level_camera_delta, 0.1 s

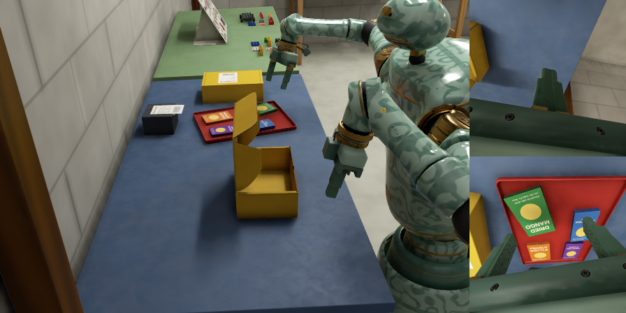R 126 640 1675, -30 94 -16, 48 0 -88, 93. L 176 555 813, -26 97 1, -4 0 -100, 0. Base. Camera 768, -2 50 87, 100 5 0

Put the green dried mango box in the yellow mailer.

R500500500 L500501500 B499496503
